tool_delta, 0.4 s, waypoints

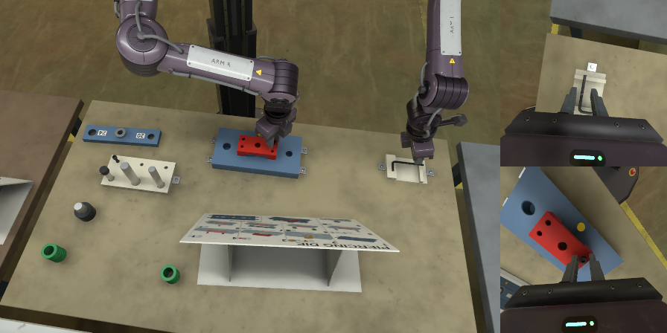R 64 826 520, -1 100 0, 74 1 68, 20. L 474 833 473, 34 94 -2, -6 0 -100, 26. Base. Camera 902, 0 89 47, 100 1 0

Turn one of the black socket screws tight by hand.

R499500499500500488500 L500500500 B500500500
